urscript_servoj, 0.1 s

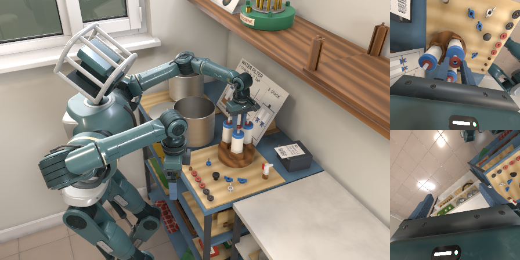R joints -5 127 29 107 -48 97 -149, 347 -333 350, 0 0 -100, 0 100 0, 110. L joints 110 24 -103 68 -72 93 -19, 560 153 219, 0 1 -100, -88 -48 0, 27. Torso joints 381. Base. Camera 452 -1111 1108, -5 81 -59, 100 6 0
servoj([-0.0915, 2.2092, 0.5108, 1.8607, -0.8459, 1.6995, -2.6024]) # right
rq_move(0) # right
servoj([1.9121, 0.4225, -1.8013, 1.1882, -1.2548, 1.6171, -0.3386]) # left
rq_move(192) # left
set_torso([0.381])
set_base([0.000, 0.000, 0.0000])

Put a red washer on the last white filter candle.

servoj([1.9180, 0.4238, -1.8337, 1.1989, -1.2386, 1.5880, -0.3389]) # left
rq_move(216) # left
